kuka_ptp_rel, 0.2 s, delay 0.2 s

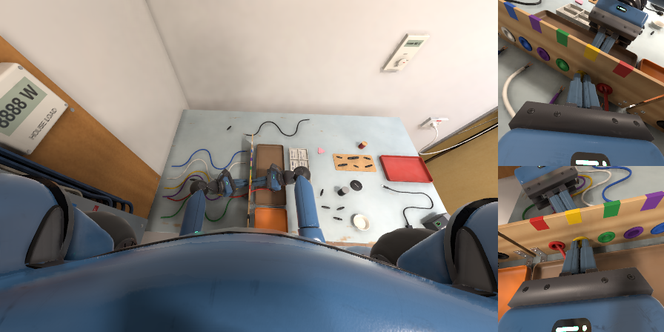R joints -2 -5 95 59 -88 91, 404 -12 41, 1 86 -51, 100 0 0, 7. L joints 1 -18 107 59 -69 101, 398 39 46, 36 -80 -48, -91 -41 1, 6. Torso joints 671. Base. Camera 94 3 798, 47 2 -88, 5 -100 0

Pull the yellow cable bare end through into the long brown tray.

R: GRIP(0.3)
L: GRIP(18.9)
